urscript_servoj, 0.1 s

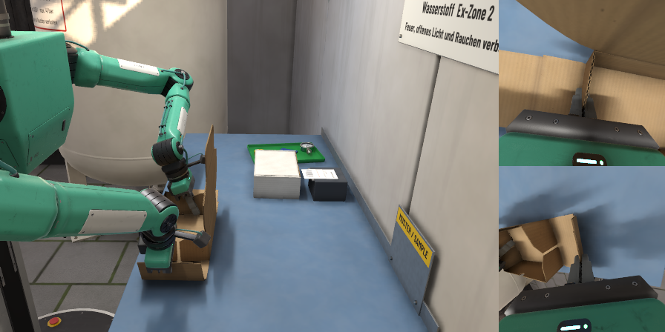R joints 94 60 -125 119 -87 42 -128, 456 -227 73, -1 41 -91, -1 -91 -41, 2. L joints 72 37 -109 120 39 -73 96, 482 123 18, 37 -1 -93, -1 -100 1, 3. Torso joints 679. Base. Camera 619 -969 647, 2 92 -40, 100 -2 2
servoj([1.6402, 1.0469, -2.1734, 2.0750, -1.5250, 0.7313, -2.2344]) # right
rq_move(249) # right
servoj([1.2604, 0.6452, -1.9019, 2.0902, 0.6817, -1.2788, 1.6773]) # left
rq_move(249) # left
set_torso([0.679])
set_base([0.000, 0.000, 0.0000])

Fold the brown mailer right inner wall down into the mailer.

servoj([1.7049, 0.9812, -2.1742, 2.1158, -1.5954, 0.8333, -2.0785]) # right
rq_move(244) # right
servoj([1.2525, 0.6447, -1.9049, 2.0840, 0.6687, -1.2706, 1.6820]) # left
rq_move(255) # left
set_base([0.000, 0.000, -0.0002])
